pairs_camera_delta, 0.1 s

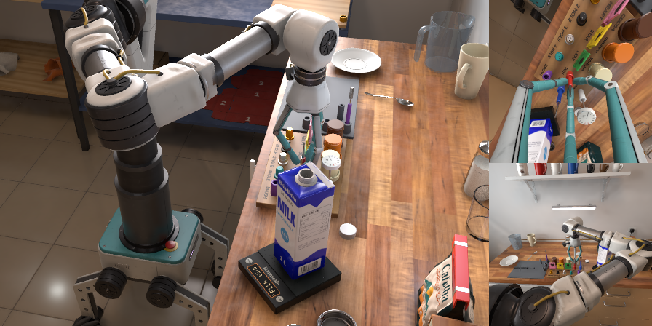R 125 -5 1218, 1 77 64, 99 8 -11, 13, tips 0 -13 199, 11 6 199, -11 6 199. Base. Camera 1770, 0 -77 -63

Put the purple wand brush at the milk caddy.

position x=+2 y=-11 z=-5 grip=+7 thumb thumb_x=+0 thumb_y=-3 thumb_z=+0 index index_x=+3 index_y=+2 index_z=+0 middle middle_x=-3 middle_y=+2 middle_z=+0 | base forward=+0 left=+0 turn_left=+0.0
